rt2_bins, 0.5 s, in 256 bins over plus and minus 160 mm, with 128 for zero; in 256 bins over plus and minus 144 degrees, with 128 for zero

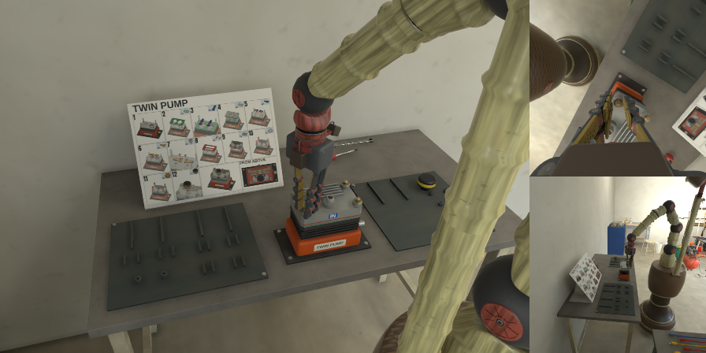R 439 211 970, 0 0 -100, 78 63 0, 22. Base. Camera -275 417 1582, 80 -12 -59, -15 -99 0

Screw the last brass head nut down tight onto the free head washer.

0 126 126 128 128 128 156 242 128 128 128
